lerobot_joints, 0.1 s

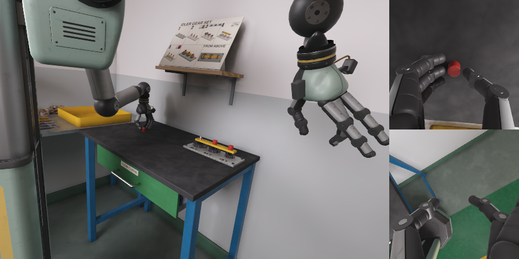R joints 119 87 -115 126 -73 -14 -138, 478 -425 1066, 42 -3 -91, -9 -100 -1, 50, tips 0 -35 145, 23 102 129, 0 33 147, -23 103 129. L joints 10 3 52 96 -17 -103 -15, 394 543 820, 5 1 -100, -94 -33 -5, 29, tips 0 24 145, 23 -23 147, 0 -23 146, -23 -23 146. Torso joints 815. Base. Camera 36 -644 1153, 51 82 -25, 86 -49 11
{"right_j1.pos": 118.5, "right_j2.pos": 87.1, "right_j3.pos": -115.0, "right_j4.pos": 126.4, "right_j5.pos": -73.4, "right_j6.pos": -14.1, "right_j7.pos": -137.5, "right_grip.pos": 39, "right_thumb_x.pos": 0.0, "right_thumb_y.pos": -34.6, "right_thumb_z.pos": 144.8, "right_index_x.pos": 23.0, "right_index_y.pos": 102.4, "right_index_z.pos": 129.3, "right_middle_x.pos": 0.0, "right_middle_y.pos": 32.6, "right_middle_z.pos": 146.8, "right_ring_x.pos": -23.0, "right_ring_y.pos": 102.8, "right_ring_z.pos": 128.8, "left_j1.pos": 9.6, "left_j2.pos": 2.9, "left_j3.pos": 51.6, "left_j4.pos": 96.2, "left_j5.pos": -17.4, "left_j6.pos": -102.7, "left_j7.pos": -15.2, "left_grip.pos": 23, "left_thumb_x.pos": 0.0, "left_thumb_y.pos": 23.9, "left_thumb_z.pos": 144.9, "left_index_x.pos": 23.0, "left_index_y.pos": -23.3, "left_index_z.pos": 146.6, "left_middle_x.pos": 0.0, "left_middle_y.pos": -22.9, "left_middle_z.pos": 146.3, "left_ring_x.pos": -23.0, "left_ring_y.pos": -23.1, "left_ring_z.pos": 146.2, "t1.pos": 815.2, "forward.pos": 0.0, "left.pos": 0.0, "turn_left.pos": 0.0}

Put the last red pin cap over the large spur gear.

{"right_j1.pos": 118.5, "right_j2.pos": 87.1, "right_j3.pos": -115.0, "right_j4.pos": 126.4, "right_j5.pos": -73.4, "right_j6.pos": -14.1, "right_j7.pos": -137.5, "right_grip.pos": 39, "right_thumb_x.pos": 0.0, "right_thumb_y.pos": -34.3, "right_thumb_z.pos": 144.8, "right_index_x.pos": 23.0, "right_index_y.pos": 103.1, "right_index_z.pos": 129.4, "right_middle_x.pos": 0.0, "right_middle_y.pos": 32.5, "right_middle_z.pos": 146.7, "right_ring_x.pos": -23.0, "right_ring_y.pos": 102.7, "right_ring_z.pos": 128.7, "left_j1.pos": 9.4, "left_j2.pos": 3.0, "left_j3.pos": 51.5, "left_j4.pos": 95.4, "left_j5.pos": -17.4, "left_j6.pos": -101.8, "left_j7.pos": -15.1, "left_grip.pos": 25, "left_thumb_x.pos": 0.0, "left_thumb_y.pos": 25.4, "left_thumb_z.pos": 145.4, "left_index_x.pos": 23.0, "left_index_y.pos": -23.9, "left_index_z.pos": 146.4, "left_middle_x.pos": 0.0, "left_middle_y.pos": -23.1, "left_middle_z.pos": 146.5, "left_ring_x.pos": -23.0, "left_ring_y.pos": -23.3, "left_ring_z.pos": 146.3, "t1.pos": 815.2, "forward.pos": -0.1, "left.pos": 0.0, "turn_left.pos": 0.0}
